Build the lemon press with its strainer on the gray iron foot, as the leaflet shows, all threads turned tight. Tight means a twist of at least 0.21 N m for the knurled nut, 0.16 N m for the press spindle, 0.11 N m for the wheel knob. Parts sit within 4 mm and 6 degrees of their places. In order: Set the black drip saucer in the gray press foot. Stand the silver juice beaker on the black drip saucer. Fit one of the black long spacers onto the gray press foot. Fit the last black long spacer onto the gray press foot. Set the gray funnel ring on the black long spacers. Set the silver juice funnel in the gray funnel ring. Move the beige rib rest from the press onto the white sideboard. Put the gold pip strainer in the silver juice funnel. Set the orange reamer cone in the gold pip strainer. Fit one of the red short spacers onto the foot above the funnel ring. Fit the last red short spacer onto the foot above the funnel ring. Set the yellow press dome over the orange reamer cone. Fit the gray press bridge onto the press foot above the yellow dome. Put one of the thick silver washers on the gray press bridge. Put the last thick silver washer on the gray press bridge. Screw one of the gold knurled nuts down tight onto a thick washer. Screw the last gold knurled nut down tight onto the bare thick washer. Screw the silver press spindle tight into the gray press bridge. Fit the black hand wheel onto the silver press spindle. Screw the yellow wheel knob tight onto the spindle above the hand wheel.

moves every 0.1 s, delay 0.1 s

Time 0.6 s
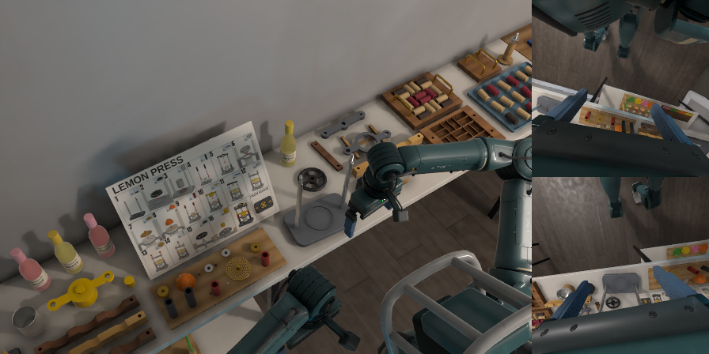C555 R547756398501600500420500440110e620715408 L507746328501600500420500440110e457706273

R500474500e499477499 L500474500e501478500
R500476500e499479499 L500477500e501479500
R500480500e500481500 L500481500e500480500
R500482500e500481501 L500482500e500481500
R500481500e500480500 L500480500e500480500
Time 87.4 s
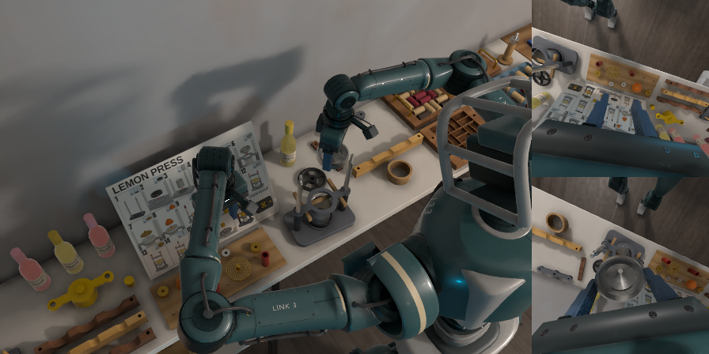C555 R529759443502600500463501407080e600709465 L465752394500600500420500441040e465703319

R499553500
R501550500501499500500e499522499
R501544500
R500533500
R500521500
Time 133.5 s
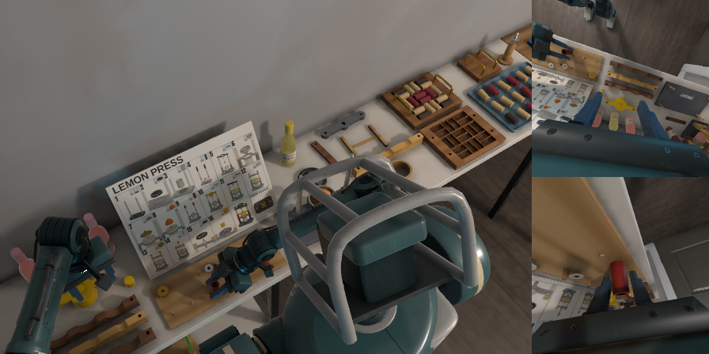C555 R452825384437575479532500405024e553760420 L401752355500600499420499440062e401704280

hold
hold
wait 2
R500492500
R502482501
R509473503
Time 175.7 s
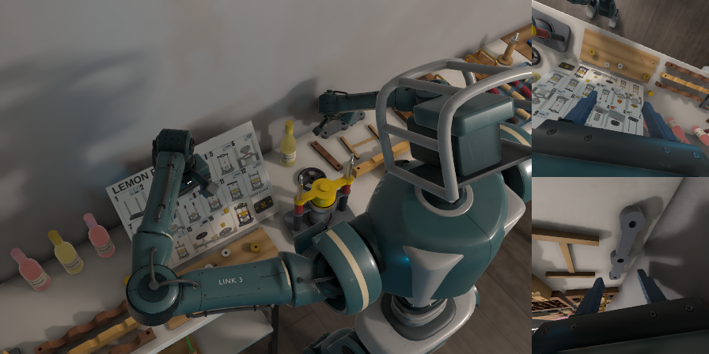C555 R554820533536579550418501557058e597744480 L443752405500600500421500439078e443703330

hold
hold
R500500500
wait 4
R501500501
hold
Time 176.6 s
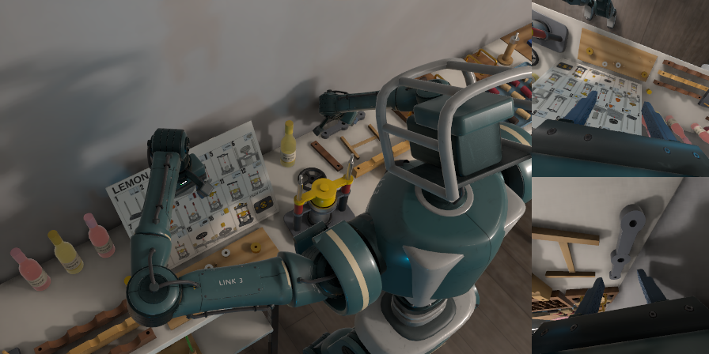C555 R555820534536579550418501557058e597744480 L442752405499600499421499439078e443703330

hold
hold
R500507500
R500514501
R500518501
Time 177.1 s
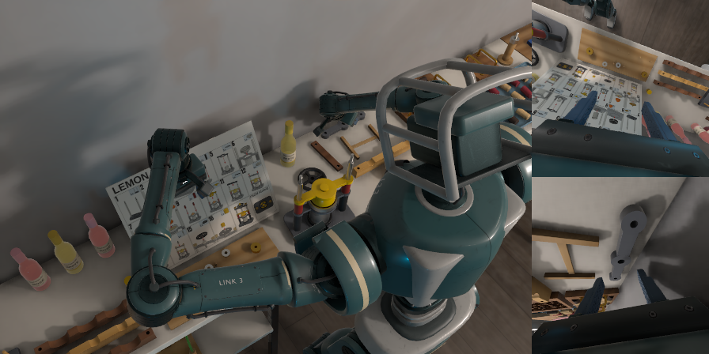C555 R555823534537579550418501558058e596745479 L442752405499600499421499439078e443703330

R500518500500501500500
R500516499e492507494
R500514499e493504495
R500508500
hold
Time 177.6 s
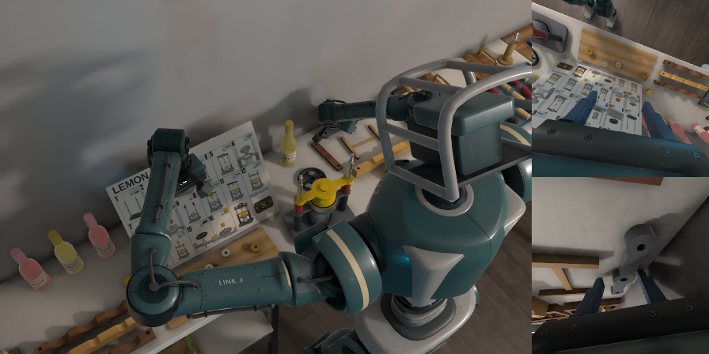C555 R555830534537579550419501558058e592749477 L442752405499600500421499439078e443703330

hold
R500500500500500500468
hold
hold
hold
hold
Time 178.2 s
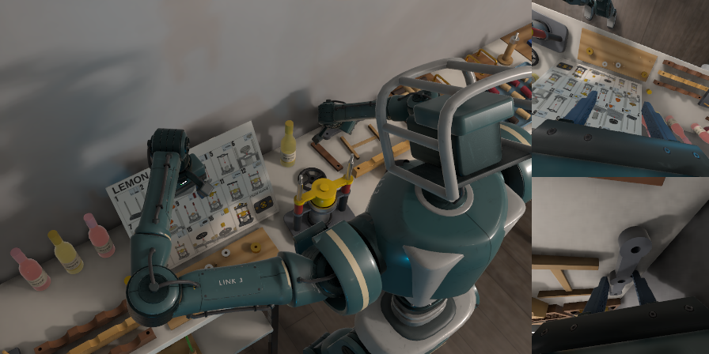C555 R555830534537578550419501558037e592749476 L442752405499600499421499439078e443703330

hold
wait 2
R500491500
R499481499500498500500
R497472495500491500500
R494468488500483500500
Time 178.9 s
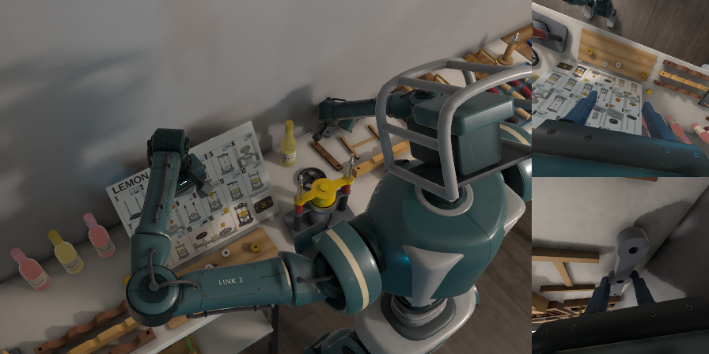C555 R555826534536579550418501557037e594747478 L442752405499600499421499439078e443703330

R492467483500477500500
R490470479500473500500e532475511
R489471478500472500500
R489471477500472500500
R489472477500472500500
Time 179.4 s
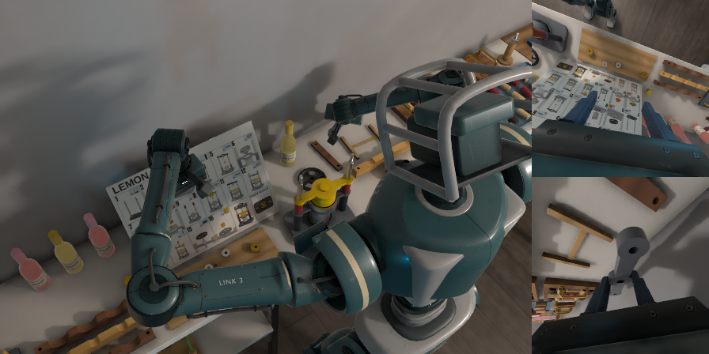C555 R550808523508579561401501512037e615732485 L442752405499600499421499439078e443703330

R489472477500472500500
R489472477500472499500e525480500
R489471476500472499500e523479499
R489471475499472500500e522479498
R490472475499472500500 Le500500501
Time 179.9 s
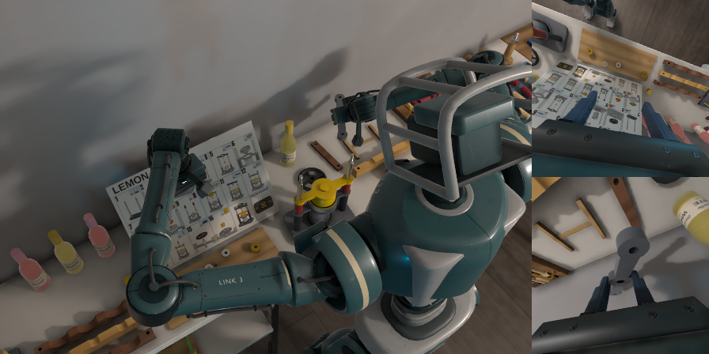C555 R544792510476579556409501460037e629722485 L442752405499600499421499439078e443703330

R490472474500472500500
R490473473500472500500
R490475472500472500500
R490475471500472500500
R490477469500472500500
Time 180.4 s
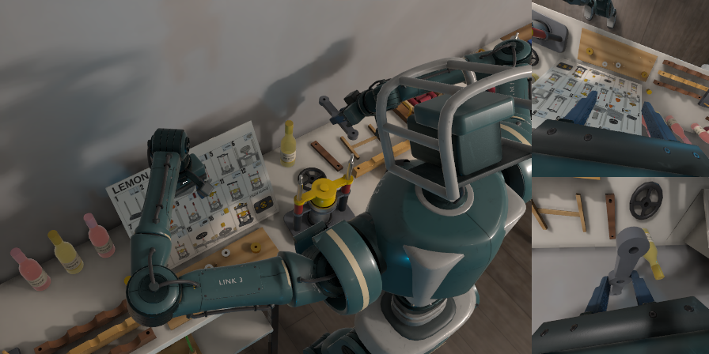C555 R539778495451579535442500418037e638713483 L442752405499600499421499439078e443703330

R490479468500472500500
R490481467500472500500
R491481466500471500500
R491482464500471500500
R491484463500472500500
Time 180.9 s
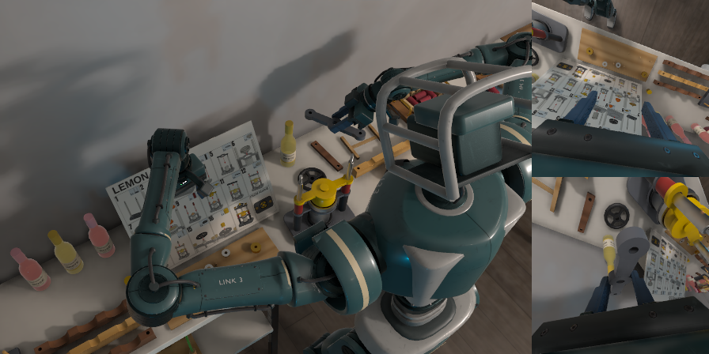C555 R534768478440580508487500401037e640708482 L442752405499600499421499439078e443703330

R491486463500472500500e490494503
R491487462500471500500e485494504
R492487462500471500500
R493487462500472500500
R493487462500472501500
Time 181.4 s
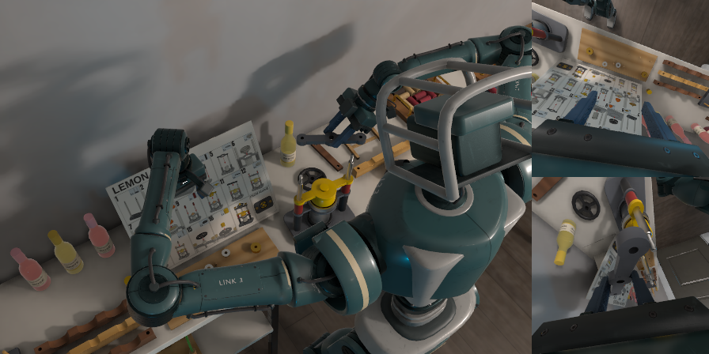C555 R529759456446580472545499411037e631705484 L442752405499600499421499439078e443703330

R494489464500473501500
R496498474500480500500
R497506486500489500500
R499506494
R500503499500499500500
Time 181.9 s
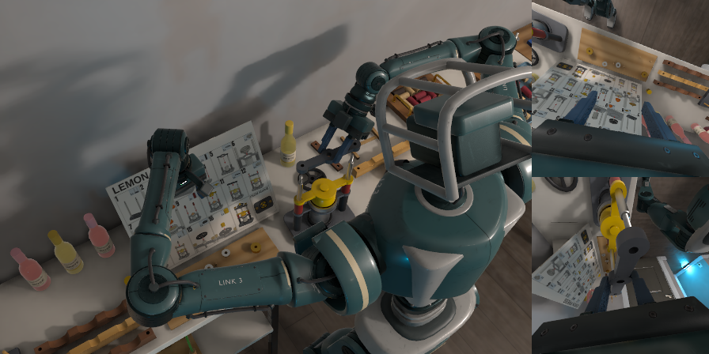C555 R527757442458579455573500432037e623708486 L442752405499600500421499439078e443703330

hold
R500500500
hold
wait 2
R500502499499501500500
R499505498499502501500
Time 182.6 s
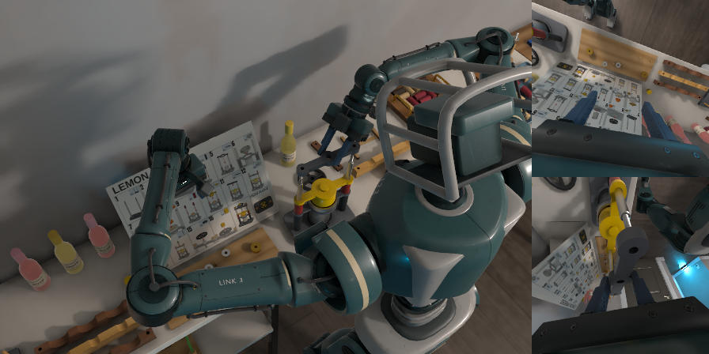C555 R527758442459579455574500432037e622708486 L442752405499600499421499439078e443703330

R499507499e501499500
R500507500
R500508500
R500509499
hold
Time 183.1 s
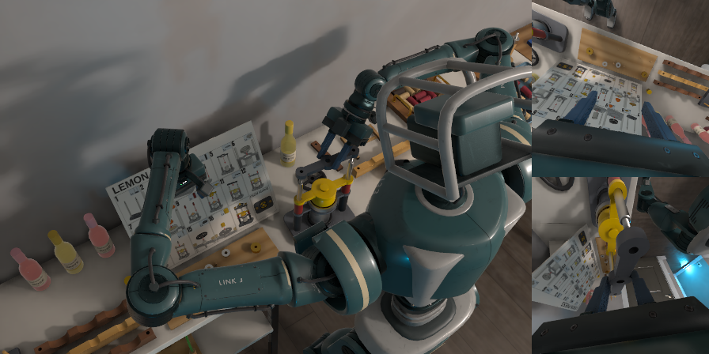C555 R527762441458578455572499431037e622709486 L442752405499600499421499439078e443703330

R500501500
hold
hold
R500504500
R500509500
R500511500
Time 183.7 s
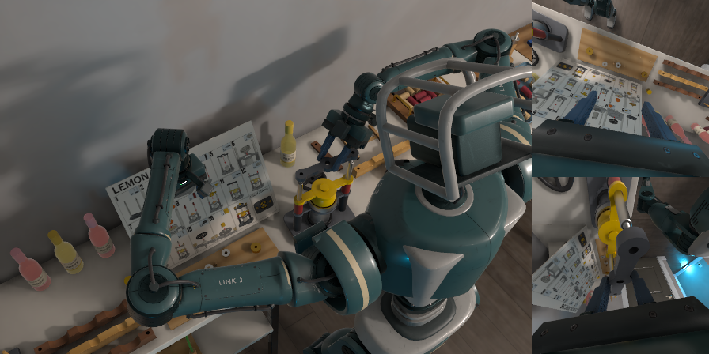C555 R527764441458578455573500431037e622710486 L442752405499600499421499439078e443703330

R500511500
R500509500
R500507500
R500504500
hold
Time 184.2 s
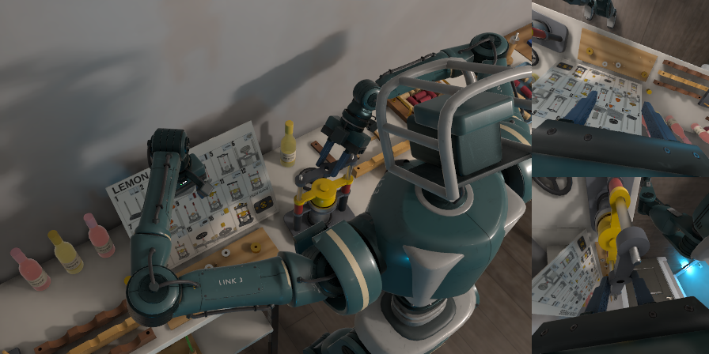C555 R527769441458578455573500431037e621713486 L442752405499600499421499439078e443703330

hold
R500501500500501500513
hold
R500500500500500500500
hold
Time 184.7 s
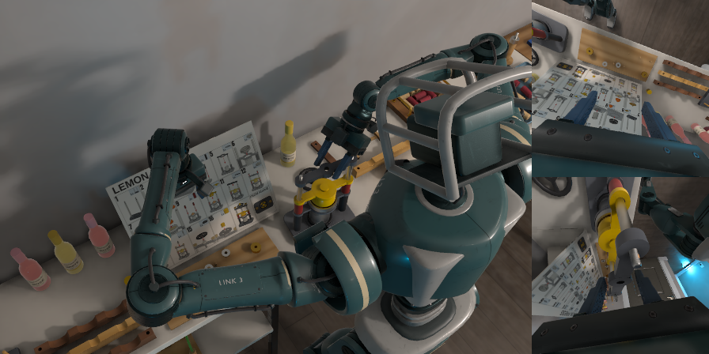C555 R527769441457578455572500431050e621713486 L442752405499600499421499439078e443703330

hold
hold
R500492500 L501508500500506500478
R501483501500501500500 L502517500500512500500
R507479507500505498500 L503527499500518500500
R514480513499511495500e518482495 L503535498500522500500
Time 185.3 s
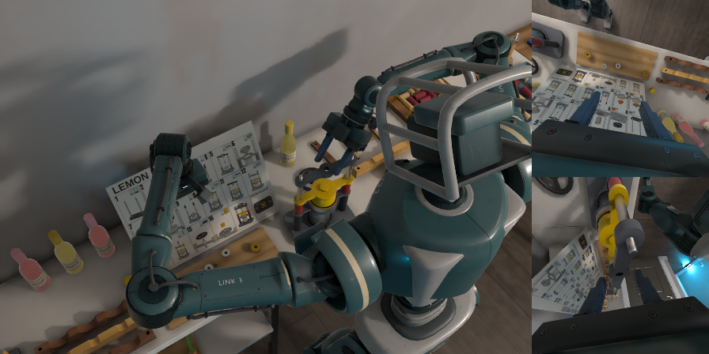C555 R528764442457579456570499428050e624710486 L443759405499600499411499454060e443705330

R522486520499517493500 L504538499500525500500e499508500
R528493525498522490500 L504539499500526500500e499505502
R530496527498524490500 L504538499500526500500
R531497528498524490500 L504539499500526500500
R531497528498524489500 L504540499500526500500
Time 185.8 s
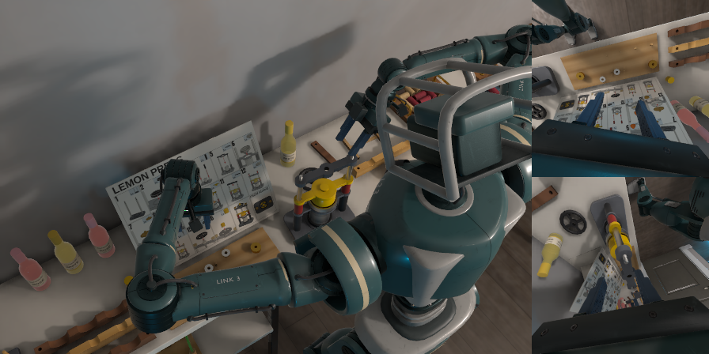C555 R541759454456585470540489409050e637704482 L445778404500600499400500495056e442708330

R531496528498524489500 L504540499500526500500
R531496527499523490500 L503538499500526500500
R532497527499524489500 L504538499500526500500
R532497528498524489500e520496488 L504539499500526500500
R532496528498524490500 L503539498500526500500
